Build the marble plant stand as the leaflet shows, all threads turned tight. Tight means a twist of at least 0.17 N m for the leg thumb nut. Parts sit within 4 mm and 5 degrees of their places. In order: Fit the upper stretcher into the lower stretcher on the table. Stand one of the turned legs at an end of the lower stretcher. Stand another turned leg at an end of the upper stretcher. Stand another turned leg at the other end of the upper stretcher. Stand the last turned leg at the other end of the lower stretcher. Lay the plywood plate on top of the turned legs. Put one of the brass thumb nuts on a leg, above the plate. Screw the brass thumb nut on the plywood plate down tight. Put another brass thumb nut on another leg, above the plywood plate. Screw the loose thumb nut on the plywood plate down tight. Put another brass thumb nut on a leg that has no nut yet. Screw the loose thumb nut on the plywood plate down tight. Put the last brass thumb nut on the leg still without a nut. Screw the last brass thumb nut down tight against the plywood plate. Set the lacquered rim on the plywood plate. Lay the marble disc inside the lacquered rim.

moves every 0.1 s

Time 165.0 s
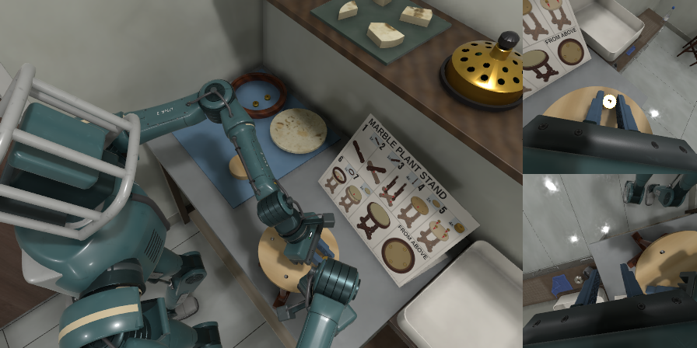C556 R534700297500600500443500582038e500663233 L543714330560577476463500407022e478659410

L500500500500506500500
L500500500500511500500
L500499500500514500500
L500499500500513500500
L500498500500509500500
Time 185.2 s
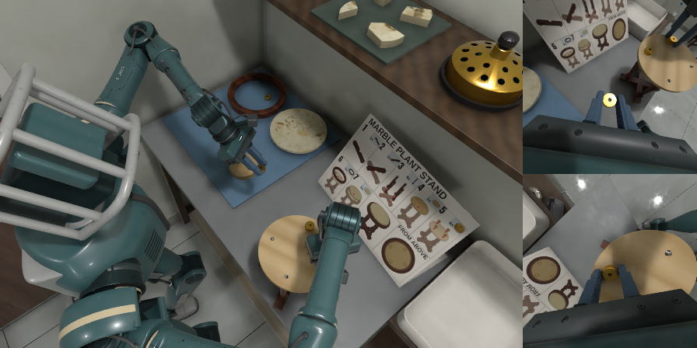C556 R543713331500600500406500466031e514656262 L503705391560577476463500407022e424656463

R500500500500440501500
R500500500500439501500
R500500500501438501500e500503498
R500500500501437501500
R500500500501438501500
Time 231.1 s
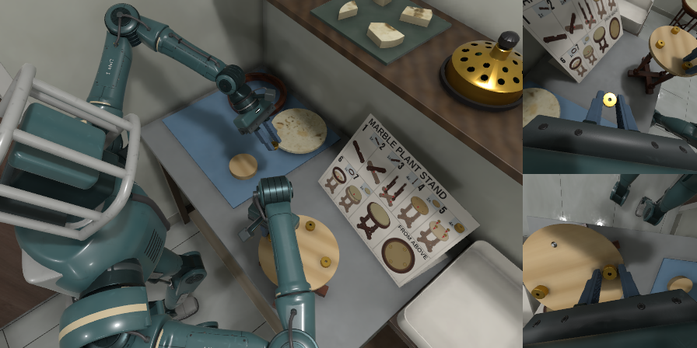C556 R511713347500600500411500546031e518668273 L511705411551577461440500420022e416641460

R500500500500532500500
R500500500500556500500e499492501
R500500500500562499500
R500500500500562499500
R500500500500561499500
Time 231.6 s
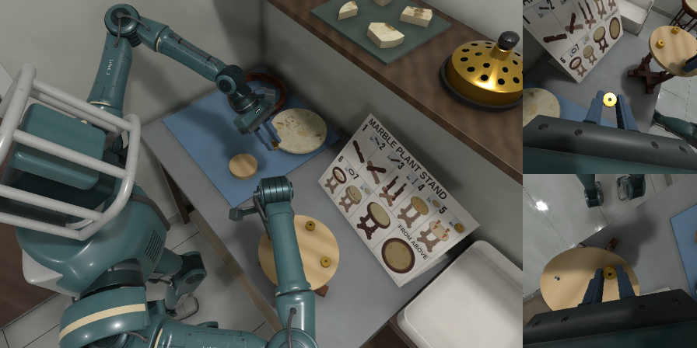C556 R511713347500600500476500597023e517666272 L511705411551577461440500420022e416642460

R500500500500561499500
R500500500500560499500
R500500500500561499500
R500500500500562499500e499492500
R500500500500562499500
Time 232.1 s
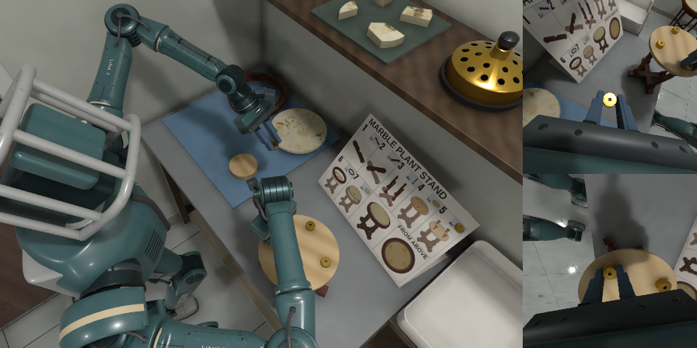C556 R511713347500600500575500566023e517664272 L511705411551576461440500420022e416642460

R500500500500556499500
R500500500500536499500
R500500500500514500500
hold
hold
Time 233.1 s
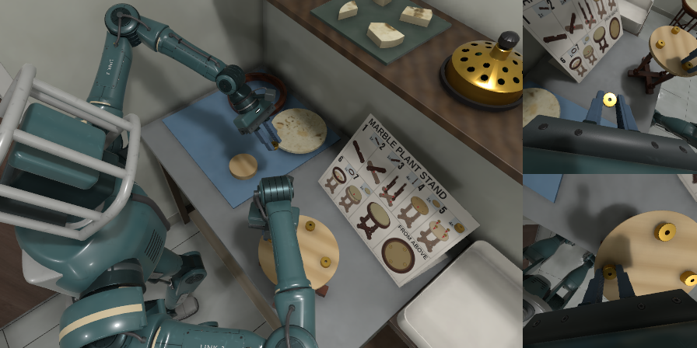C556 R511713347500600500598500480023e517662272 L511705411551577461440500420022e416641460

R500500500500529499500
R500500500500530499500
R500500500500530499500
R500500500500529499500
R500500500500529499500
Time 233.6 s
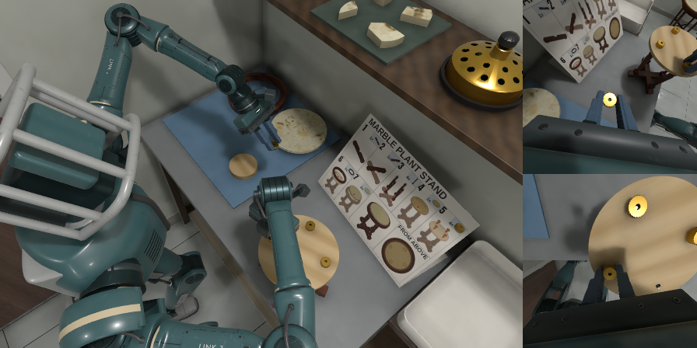C556 R511713347500600500575500433023e516660272 L511705411551577461440500420022e416641460

R500500500500529499500
R500500500500529499500
R500500499500522500500
R500500500500499500500
hold
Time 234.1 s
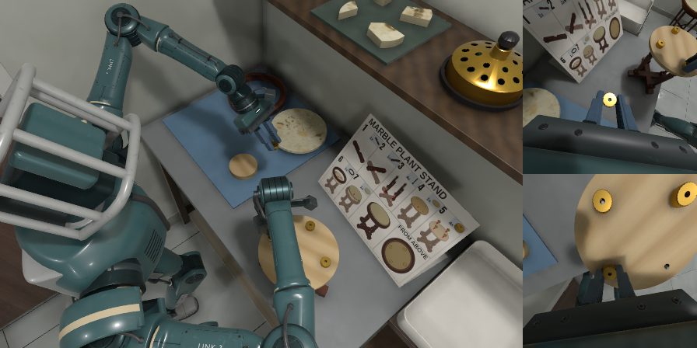C556 R511713347500600500547500412023e516659272 L511705411551577461440500420022e416641460

hold
hold
hold
R500501500500508500490
R500501500500515500500
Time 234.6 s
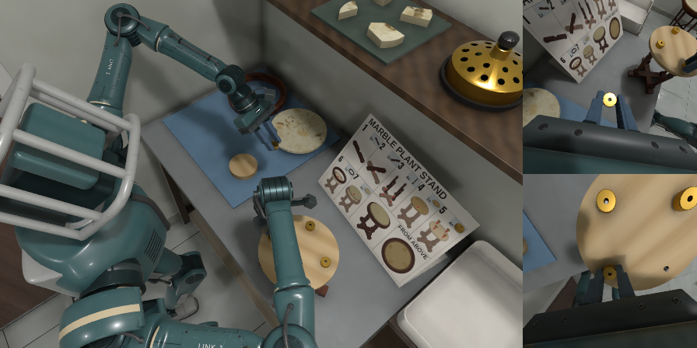C556 R511713347500600500545500411022e516659272 L511705411551577461440500420022e416641460

R500501500500512500500
hold
hold
hold
hold
R500501500500509500500
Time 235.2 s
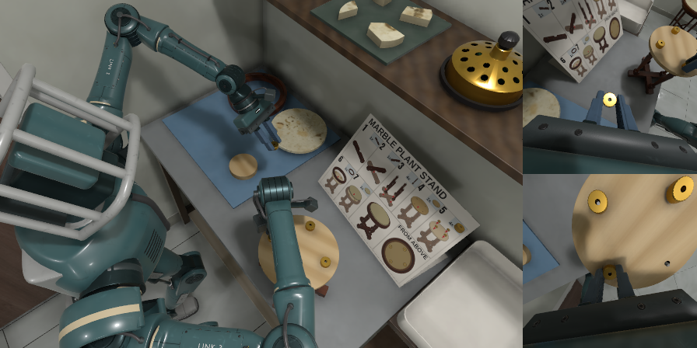C556 R511713347500600500538500408022e516659272 L511705411551577461440500420022e416641460

R500501500500516500500
R500501500500513500500
hold
hold
hold
hold
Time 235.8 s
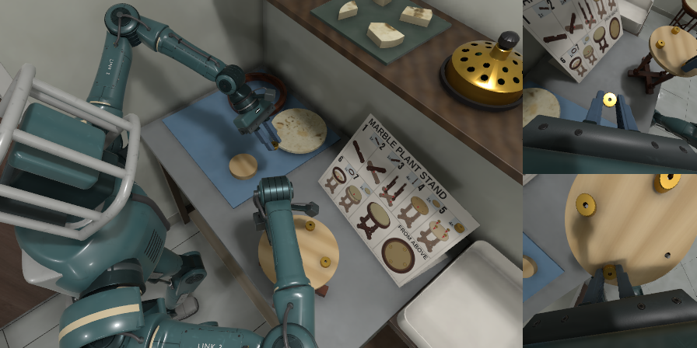C556 R511713347500600500524500403022e516659272 L511705411551577461440500420022e416641460

R500502500500508499500
R500503500500515499500
R500503500500513500500
hold
hold
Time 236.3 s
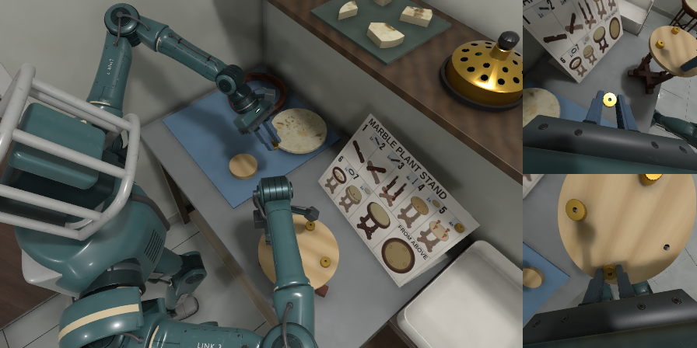C556 R511713347500600500510500400022e516658272 L511705411551576461440500420022e416641460

hold
hold
R500503499500508500500
R500503499500514500500
R500503499500511500500
R500503500500505500500
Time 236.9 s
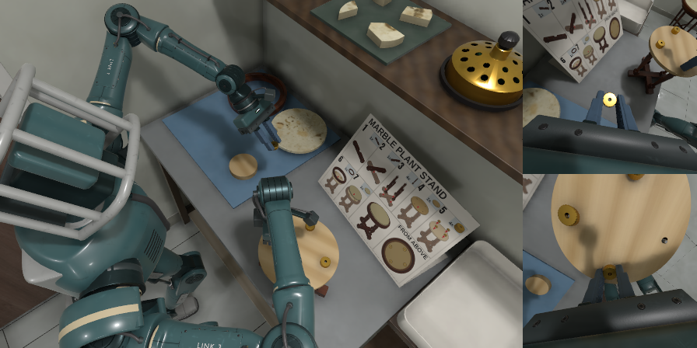C556 R511713347500600500497500400022e516658272 L511705411551576461440500420022e416641460

hold
hold
hold
R500503499500506500500
R500503499500511500500
R500503499500509500500
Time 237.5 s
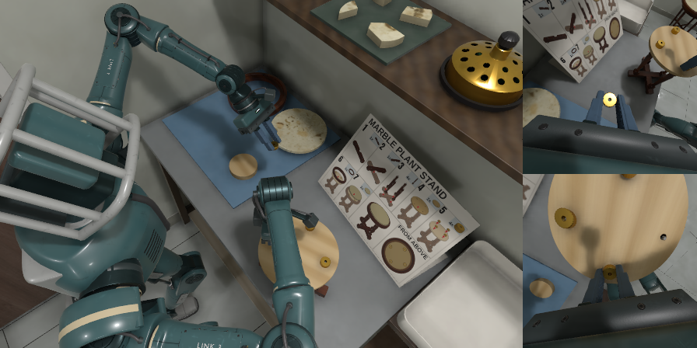C556 R511713347500600500490500401022e516658272 L511705411551576461440500420022e416641460

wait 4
R500500500500500500500
hold
hold
hold
R500501500500500500516 L500499497504506497500e501507503
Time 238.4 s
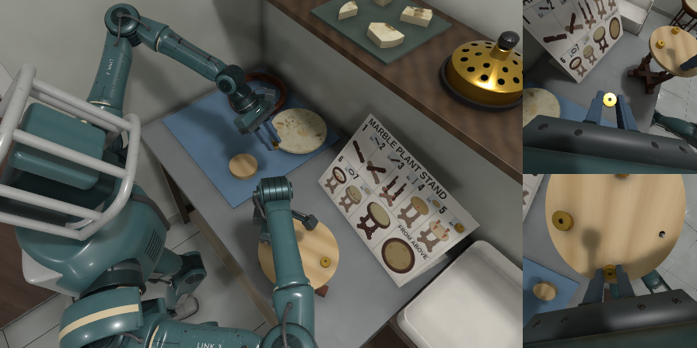C556 R511713347500600501487501401022e516658272 L511705411551577461440500420022e416641460

R500500499500501500500 L501497494509514493500e502516507
R500493500 L501495490516525488500e504522508
R501483499499498499500 L502493486523534483500e507517505
R504476497498488497500 L503492483526539480500e509507501
R507475494496477494500 L503491481527541479500
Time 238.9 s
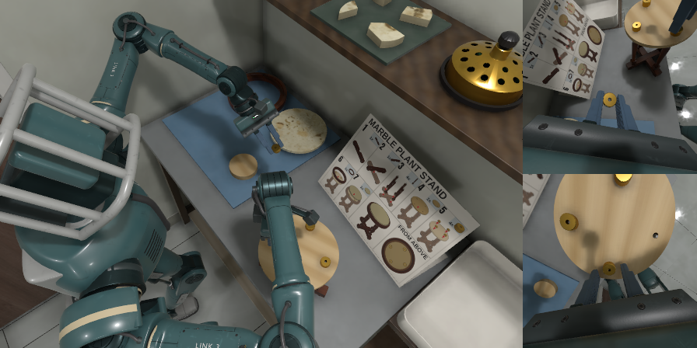C556 R511709346501600500489500401038e515655272 L512702406550577461417532455022e419649462

R510481490494464491500 L503492481528543478500
R513489486491454489500 L503492482528543478500
R515494483488449490500 L502492482527543477500e511499496
R515496482487449492500 L502492482527542478500
R514497482486451495500 L502493482527541478500
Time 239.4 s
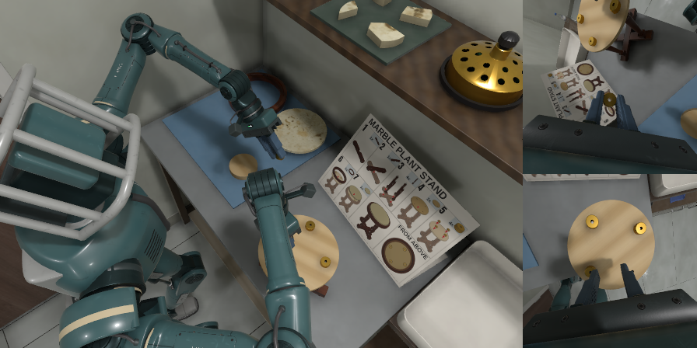C556 R518701339523597493564479426038e514652269 L514698395549577459442564551022e425648461

R512498482485452497500 L502493482526541478500
R511499480483450499500e496499483 L501493483526541478500e511499496
R510500479482448501500e494499480 L501493483526541478500e512497495
R508500477482448504500 L501493481526542477500e512498494
R506501477483449505500 L501494481526543477500e513500494
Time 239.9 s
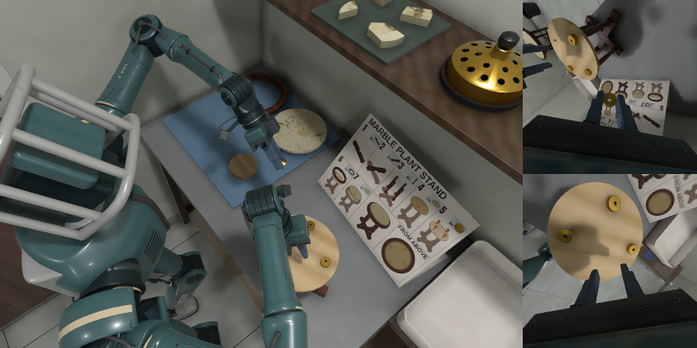C556 R524701328533594491594469513038e512652259 L515694386548577458522536591022e432648458

R504500478485453506500 L501494481526542477500e513500494
R501500478486456507500 L501494481526542477500e514499493
R499501475486454509500 L500494479526544476500e515499492
R498501473486451510500 L500494478526544476500e515499492
R495501469488448511500 L500494476526544475500e516498490
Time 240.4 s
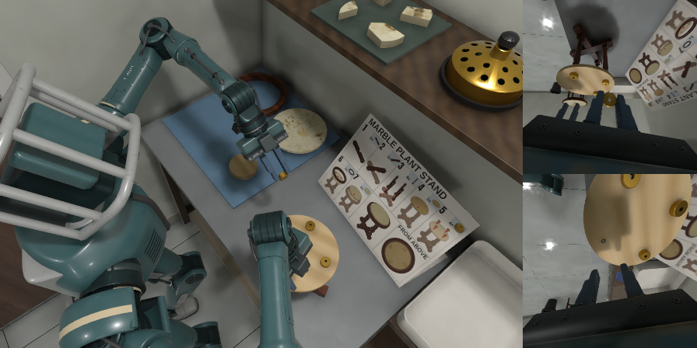C556 R525701316528596493552491585038e507655245 L515691376545578456585477547022e439648455

R491501467489448513500 L500495476526543475500e516498489
R487500464491447514500 L498496474526543475500e517497488
R483499463494448514500 L498497471525542476500e518497487
R479499463497450514500 L497498465525543476500e521495482
R479499465499456513500 L496501459525543475500e523494478
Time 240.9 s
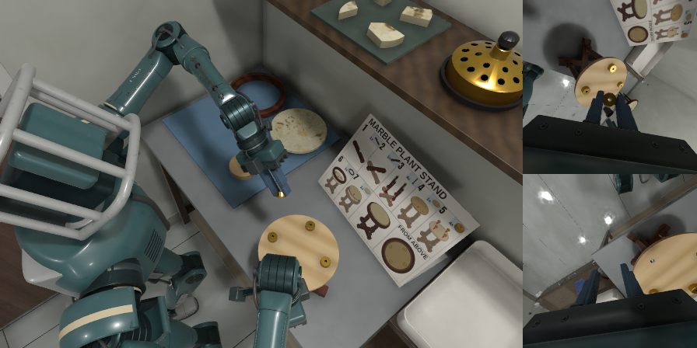C556 R517701297510599499463505593038e494662227 L515689361544578456569439461022e449646448

R482498472500466510500 L494506452525543474500e527491471
R487498481500477507500 L493513449525541475500e529490465
R493499491499488504500 L494520451526539475500e528491462
R498500497 L495523456526538474500e525493461
L497525464527538474500e520494463
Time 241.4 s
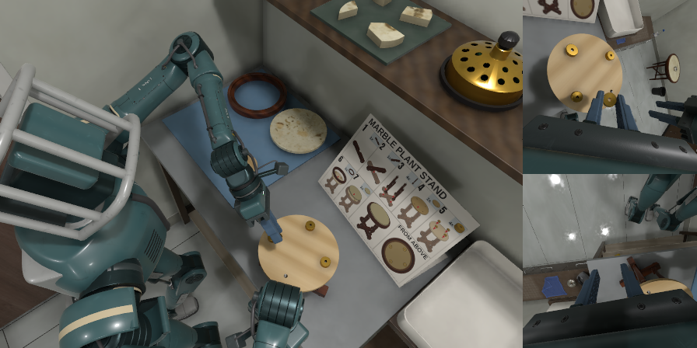C556 R512700288500600500431500573038e487665220 L512697336547578459491458410022e463642430

L499525471526537476500e516495466
L502526479522530480500
L504525485516521486500
L504520492509512493500
L503514496504505497500
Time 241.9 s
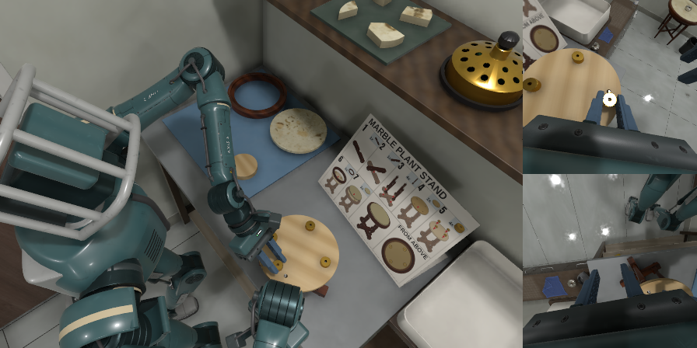C556 R512700288500600500432500573038e487665220 L513710326551577462441499419022e470642416

L501506499
hold
hold
hold
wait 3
L503500499
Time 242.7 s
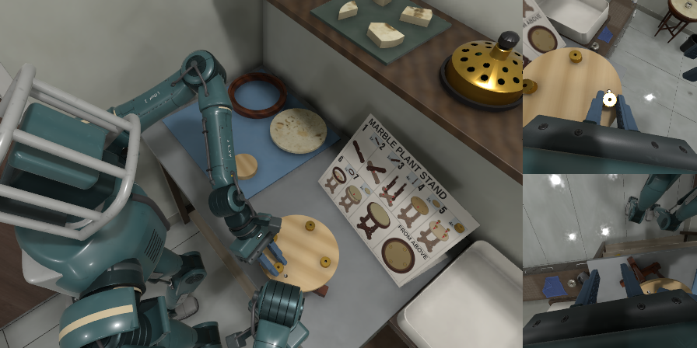C556 R512700288500600500432500573038e487665220 L514711326552577462440500420022e471642416

L506501497
L508502494
L508503494
L507502496
L504502498
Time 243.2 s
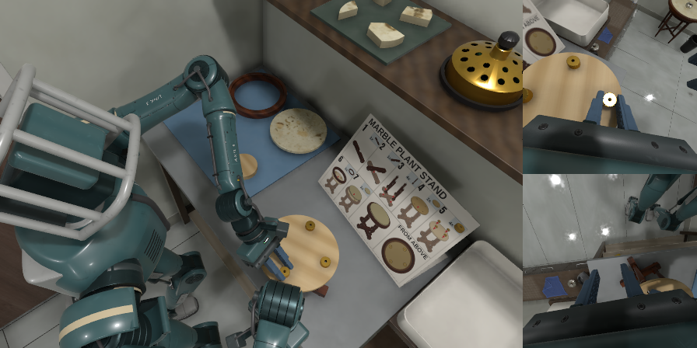C556 R512700288500600500432500573038e487665220 L517712323552577462440500420022e472644413

hold
hold
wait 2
L499500500
L499502499
L500504499
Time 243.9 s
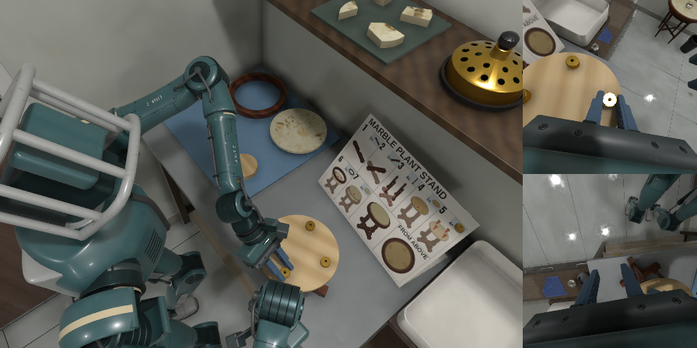C556 R512700288500600500432500573038e487665220 L517713323552577462440500420022e472644413

L500506500
L500506501
L499506501
L500500500
hold
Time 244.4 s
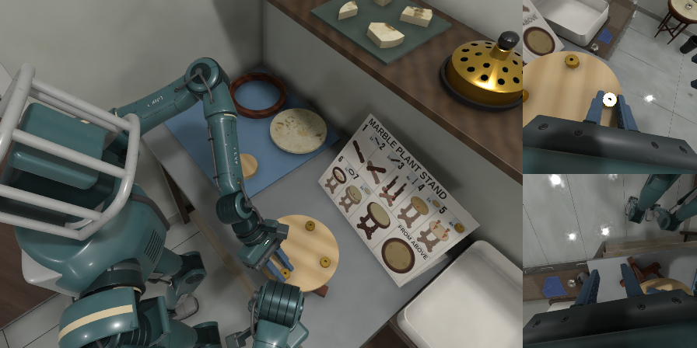C556 R512701288500600500432500573038e487665220 L518714323552576461440500420022e473645413

hold
hold
hold
hold
L499500501500506500500
L499499501500512500500
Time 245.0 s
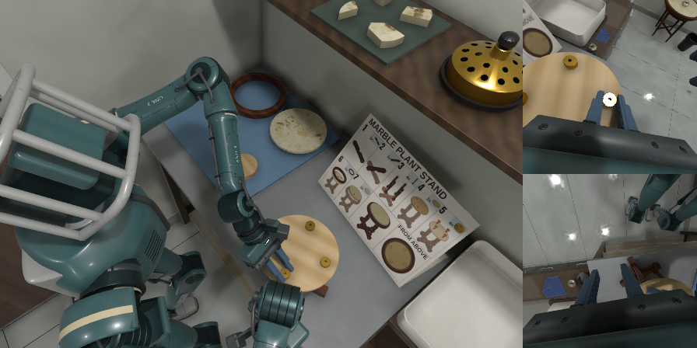C556 R512700288500600500432500573038e487665220 L517714323550576458436500423022e473645413

L500499501501514500500
L500499501501513500500
L500498501501508499500
L500497501
hold
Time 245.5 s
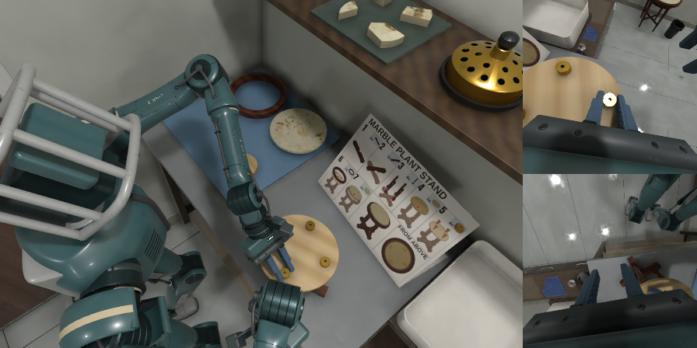C556 R512700288500600500432500573038e487665220 L517714323542577452425500434022e472646417

L500497500
hold
L500497500500501499500
hold
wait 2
L500499500
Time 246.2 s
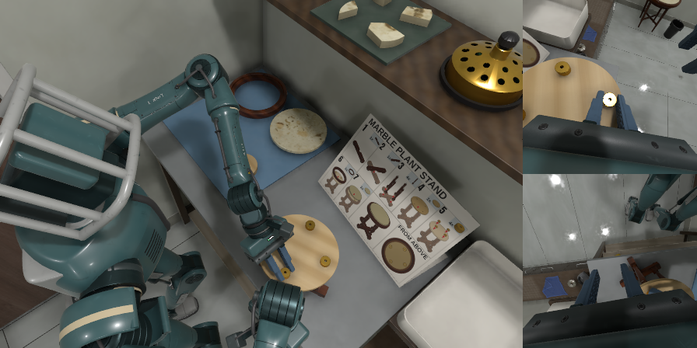C556 R512700288500600500432500573038e487665220 L517713323542577451425499434022e472646417

L500500500500500499516
hold
R500500502500500500497 L499501501501500500500
R502503510502499500500 L499500501
R504505521504498500500 L498495503500499500512
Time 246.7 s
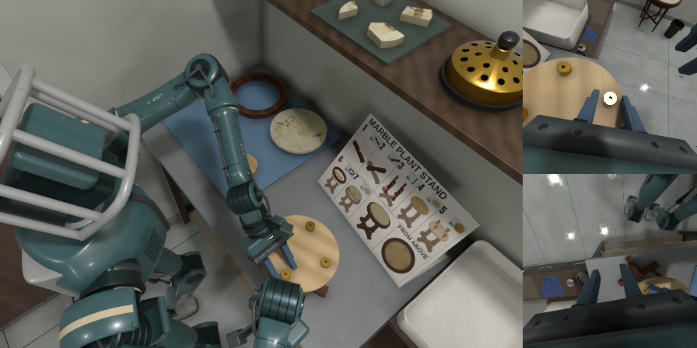C556 R512701291500600502431498572035e488665221 L517713323542577452425500434043e472646417

R508508538507497500500 L495487510500498500500
R511511553508494500500 L494481521500496501500
R512513561503490500500 L495482539499490502500
R513513560496487499500e542489556 L497488555499485502500e473488537
R510511546493489498500 L499495562499482502500e470492539
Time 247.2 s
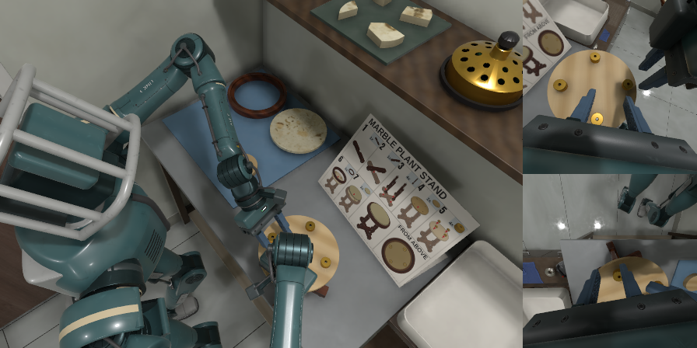C556 R518707318499600504421497561035e505662240 L515705341549577459437498422050e463641429

R506507527494493498500 L501498563499480503500e470496536
R502503510 L502501564499478504500e470500533
R501501503 L503502568500474504500
R500500500500500500500 L503504570500471504500
R500500500 L504505570500468504500
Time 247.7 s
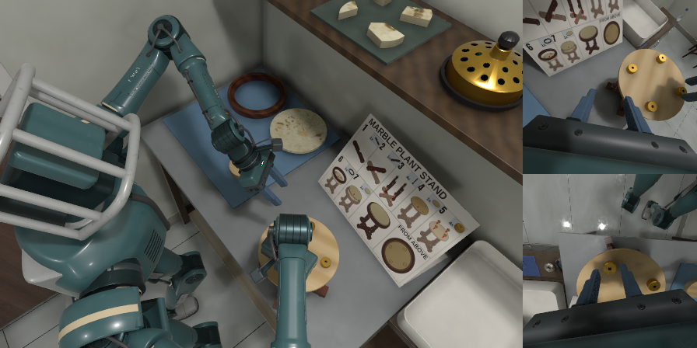C556 R519708323500600500418500558035e510660249 L515706376558580482478494403050e447641446

L504507569500465505500e479501515
L504508568500463505500e485499509
L503510571501458505500e492500505
L502512574501454506500e498500501
L500514574502450506500
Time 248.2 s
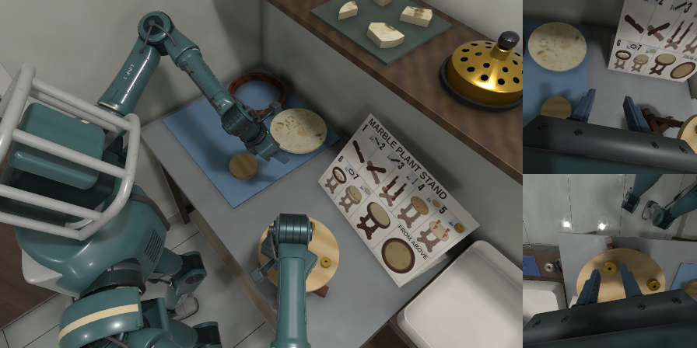C556 R519708323500600500418500558035e510660249 L516711413548585524550496414050e439641451

L497515573502449506500
L494516569502451506500
L491516567502452506500e512515500
L489517563502456505500e511519502
L488518558502462504500e508521504
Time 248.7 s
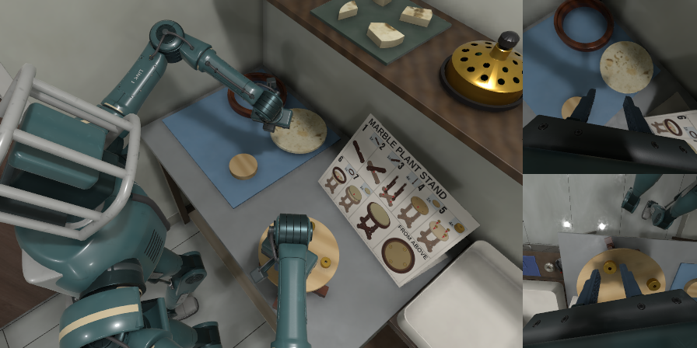C556 R519708323500600500418500558035e510660249 L512719448506586551598505480050e444647451

L485519559503467503500e502525508
L481520560503471502500
L478520560502478501500
L477519559502485500500e484521515
L475519555502492500500
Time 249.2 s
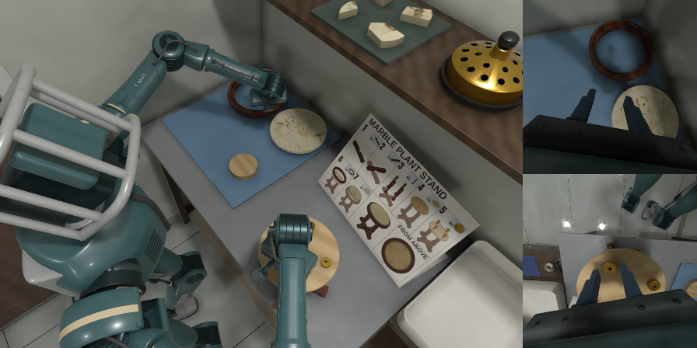C556 R519708323500600500418500558035e510660249 L501729478482583552597508522050e441659457

L473519553502498499500
L471518552502504498500
L467518553502509497500e455518519
L463518553502513497500e448516517
L461518553502515498500
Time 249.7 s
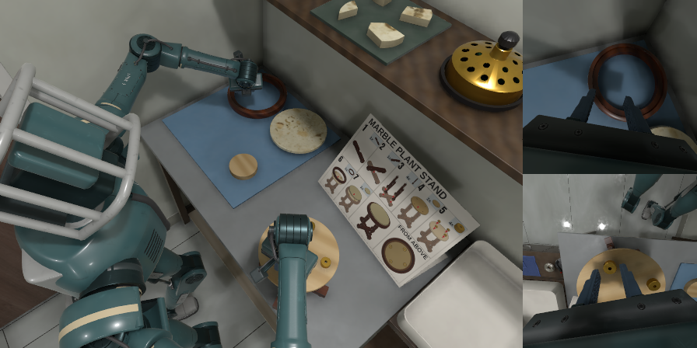C556 R519708323500600500418500558035e510660249 L486738503490583555599504512050e421667466

L463517548502516498500
L465517542502515498500
L473519532501512498500
L483520521501508499500
L493517511
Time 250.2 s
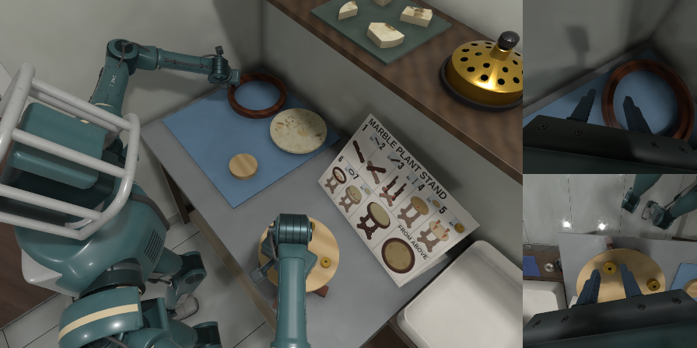C556 R519708323500600500418500558035e510660249 L470749523506582557599501488050e402673468

L499513504
L500508501
hold
L500500500
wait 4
R500503500 L501504502
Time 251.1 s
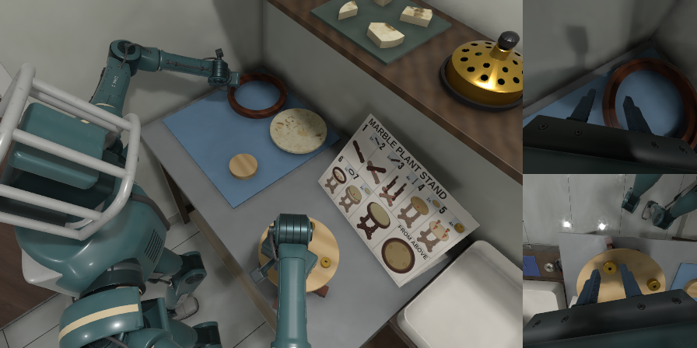C556 R519708323500600500418500558035e510660249 L470752523506582557599501489050e403674468

R500506500 L502509505500500499500
R500509499 L502516507
R499510499 L502520507
R499509500 L502520505
R500506500500500500484 L501518503
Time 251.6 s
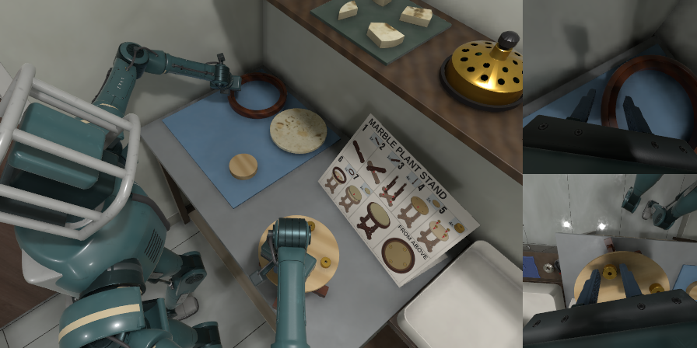C556 R518712323500600500418500558035e510662249 L471760526506582557599500489050e409676468

L500513501
R500501500500504500500 L500508500500500500460
R500500500500524500500 L500503500500501499460
R500500500500547500500 L500500500500501499460
R500500500500559499495e499494501 L500500500500500500463
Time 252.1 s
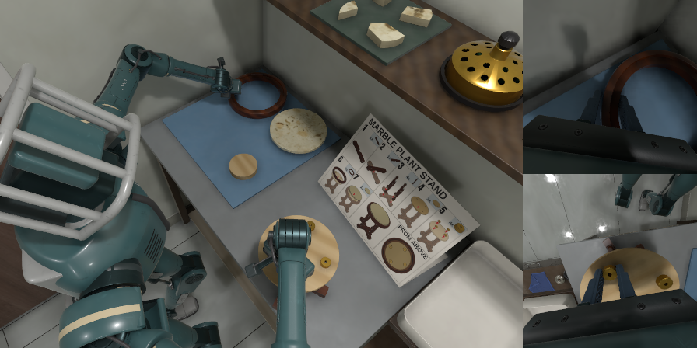C556 R518713323500600500442500581024e510662249 L471763526508582557599499488028e410677468

R500500500500562499500
R500500500500561499500 L500500500
R500500500499562499500e499494500
R500500500499561499500
R500500500499561499500
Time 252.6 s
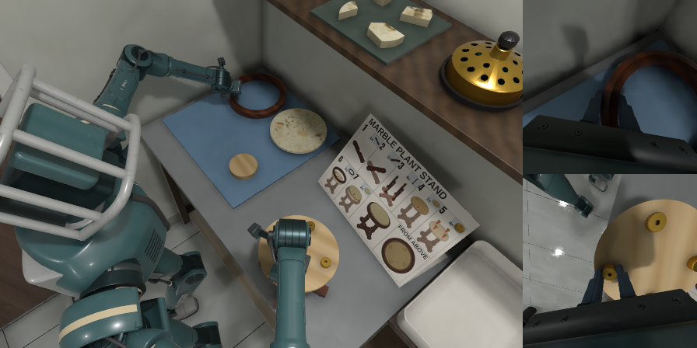C556 R518713323500600500546500589024e509659248 L471763526507582557599500488028e410677468

R500500500500562499500e499494500
R500500500500562499500
R500500500500561499500
R500500500500562499500e498493500
R500501500500561499500
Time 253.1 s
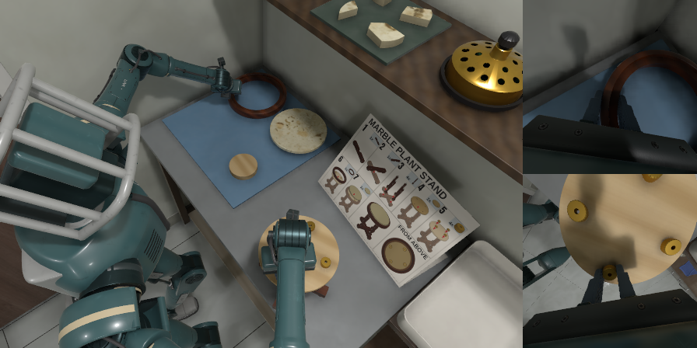C556 R518713323500600500600500498024e509657249 L471763526507582557599500488028e410677468

R500501500500561499500
R500500500499562499500
R500500500499562499500e499493501
R500500500500562499500
R500500500500562499500e497491500
